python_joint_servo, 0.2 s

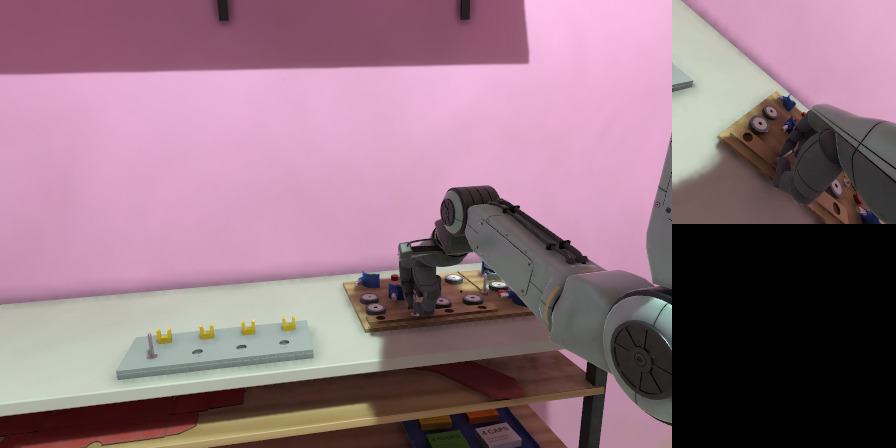R joints 82 -1 105 1 -61 -1, 171 -511 22, 1 -10 -99, 15 -98 11, 0, tips 22 44 130, 25 65 132, 8 53 89, -13 48 80. Torso joints 646. Base. Camera 385 254 378, -9 -97 -23, -99 10 -4
arm.servo_j([1.436, -0.013, 1.825, 0.011, -1.061, -0.017])
arm.gripper.move(0.000)
arm.move_thumb(0.022, 0.044, 0.130)
arm.move_index(0.025, 0.065, 0.132)
arm.move_middle(0.008, 0.053, 0.089)
arm.move_ring(-0.013, 0.048, 0.080)
torso.move(0.646)
base.move(0.000, 0.000, 0.000)

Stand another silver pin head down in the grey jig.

arm.gripper.move(0.001)
arm.move_thumb(0.022, 0.044, 0.128)
arm.move_index(0.025, 0.064, 0.130)
arm.move_middle(0.008, 0.052, 0.085)
arm.move_ring(-0.013, 0.048, 0.076)
